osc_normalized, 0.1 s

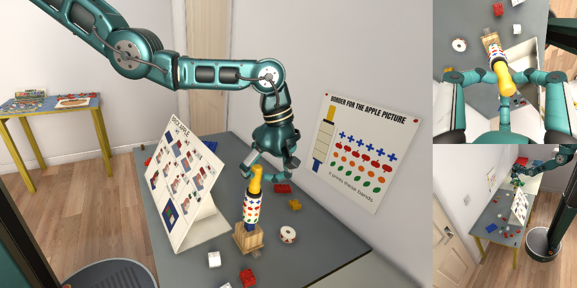R 457 -378 987, -13 24 -96, -47 84 27, 29, tips 0 -23 136, 20 11 136, -20 11 136. Base. Camera 102 -653 1304, 56 69 -47, 78 -62 2

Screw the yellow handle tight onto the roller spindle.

[0.000, 0.000, 0.000, 0.000, -0.002, -0.039, 0.70, 0.000, 0.006, 0.000, 0.000, 0.000, 0.000, 0.009, -0.003, 0.000, 0.000, 0.000, 0.000]
